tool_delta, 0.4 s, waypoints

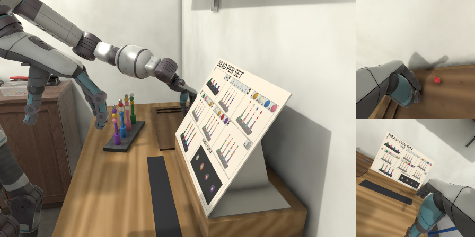R -226 193 499, 0 100 0, 100 0 -1, 119, tips 21 -14 152, 30 130 154, 6 130 155. L 44 453 1231, 0 100 0, -71 0 -70, 4, tips 22 -43 154, 34 -69 155, 9 -67 155. Base. Camera 482, 0 37 93, 100 1 0

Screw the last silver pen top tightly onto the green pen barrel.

R500500500t500500500i500500500 L500500501500500500496t501490497i499503498m499502498 B500500500
